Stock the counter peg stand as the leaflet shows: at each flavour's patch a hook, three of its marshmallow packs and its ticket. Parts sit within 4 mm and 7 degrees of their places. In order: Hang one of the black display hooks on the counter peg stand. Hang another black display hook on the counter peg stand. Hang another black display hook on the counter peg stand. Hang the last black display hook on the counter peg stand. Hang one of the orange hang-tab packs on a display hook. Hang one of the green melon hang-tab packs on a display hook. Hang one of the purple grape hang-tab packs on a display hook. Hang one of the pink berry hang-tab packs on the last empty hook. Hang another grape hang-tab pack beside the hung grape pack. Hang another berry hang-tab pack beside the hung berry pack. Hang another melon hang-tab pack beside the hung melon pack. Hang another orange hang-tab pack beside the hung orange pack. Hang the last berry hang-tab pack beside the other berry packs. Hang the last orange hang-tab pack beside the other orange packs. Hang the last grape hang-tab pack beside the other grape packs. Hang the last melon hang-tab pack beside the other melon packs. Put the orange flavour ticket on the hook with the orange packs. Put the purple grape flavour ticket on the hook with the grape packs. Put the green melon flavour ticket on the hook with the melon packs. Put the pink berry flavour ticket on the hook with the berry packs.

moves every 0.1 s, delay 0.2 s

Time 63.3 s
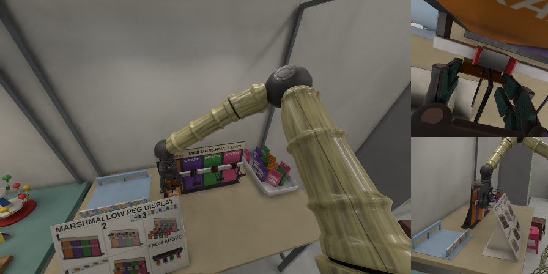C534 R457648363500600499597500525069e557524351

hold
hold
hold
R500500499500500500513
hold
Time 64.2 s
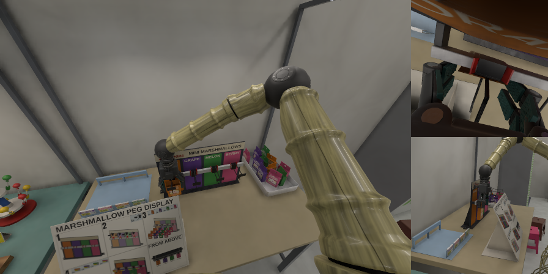C534 R457649364500600499597500525082e557524351

R501482496
R503474496e511487493
R506468496e516485492
R515462495e524480488
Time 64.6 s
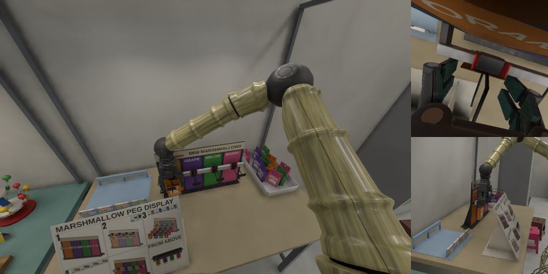C534 R457643363500600499597500525082e559520349

R523458494e532477484
R534460498e541481483
R542467505499499500500e547486483
R547473512499496500500e550493484
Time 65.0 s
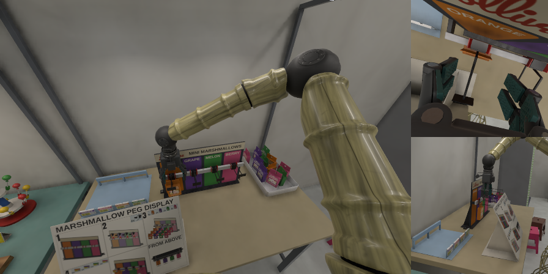C534 R465626361500600500597500525082e573511343

R548477515500492500497e551499485
R549478517500489499500e550503485
R549480517500487499500e548505485
R549481518500487499500e546507484
